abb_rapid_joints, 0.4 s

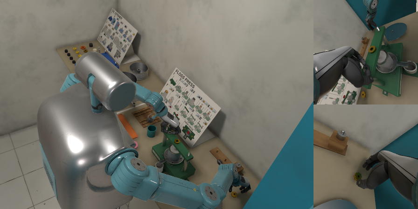R joints 62 32 -79 56 32 -50 72, 623 -327 53, 0 0 -100, 89 -45 0, 44, tips 15 17 124, 24 76 125, 7 77 125. L joints 62 36 -76 110 44 -61 33, 460 58 177, 0 0 -100, -74 67 0, 9, tips 17 -29 107, 18 -63 108, 7 -44 70. Torso joints 364. Base. Camera -200 -653 1264, 45 58 -68, 84 -53 10
T_ROB_R: MoveAbsJ [61.6,32.0,-79.3,55.9,32.4,-50.0,71.7], vmax, fine, tool0;
T_ROB_R: g_MoveTo 44.2;
T_ROB_R: Set_thumb [15.3,17.3,124.0];
T_ROB_R: Set_index [23.6,76.3,125.3];
T_ROB_R: Set_middle [6.5,76.7,125.2];
T_ROB_L: MoveAbsJ [62.3,35.5,-75.9,109.9,44.4,-61.0,32.8], vmax, fine, tool0;
T_ROB_L: g_MoveTo 9.5;
T_ROB_L: Set_thumb [17.4,-28.9,106.6];
T_ROB_L: Set_index [17.7,-63.2,107.7];
T_ROB_L: Set_middle [6.5,-43.5,69.9];
Set_torso [364.0];
Set_base [0.0,0.0,0.0];

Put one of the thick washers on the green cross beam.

T_ROB_R: MoveAbsJ [61.6,32.1,-79.3,56.0,32.4,-50.1,71.7], vmax, fine, tool0;
T_ROB_R: Set_thumb [15.5,17.1,124.0];
T_ROB_R: Set_index [23.6,76.4,125.3];
T_ROB_R: Set_middle [6.4,76.7,125.6];
T_ROB_L: MoveAbsJ [62.7,35.6,-75.6,110.4,44.8,-61.7,33.0], vmax, fine, tool0;
T_ROB_L: g_MoveTo 0.0;
T_ROB_L: Set_thumb [17.4,-31.0,105.3];
T_ROB_L: Set_index [18.0,-58.9,106.5];
T_ROB_L: Set_middle [6.5,-43.5,65.0];
